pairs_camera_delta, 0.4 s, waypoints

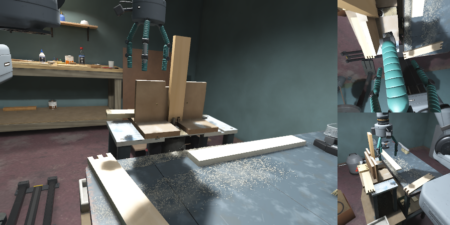R -73 -141 640, -8 96 26, 88 19 -44, 118. Camera 265, 8 -96 -27

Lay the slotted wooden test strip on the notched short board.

position x=-90 y=+37 z=+112 rotation rx=+2.0 ry=-18.2 rz=-4.4
